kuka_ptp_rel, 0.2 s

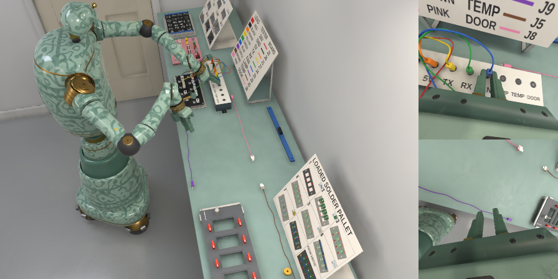R joints 61 53 -52 114 100 -129 57, 494 -313 172, 29 -19 -94, 54 -78 32, 22. L joints 88 14 -109 64 59 -56 94, 698 106 82, 69 2 -72, 1 -100 -2, 11. Torso joints 344. Base. Camera 429 -1589 1448, 8 68 -73, 98 -17 -5

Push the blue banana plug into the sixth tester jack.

R: PTP_REL {A1 0.13, A2 -0.06, A3 0.00, A4 -0.14, A5 0.11, A6 -0.08, A7 -0.03}
L: PTP_REL {A1 0.37, A2 -0.73, A3 -1.80, A4 -0.96, A5 0.30, A6 1.38, A7 0.45}
L: GRIP(0.0)
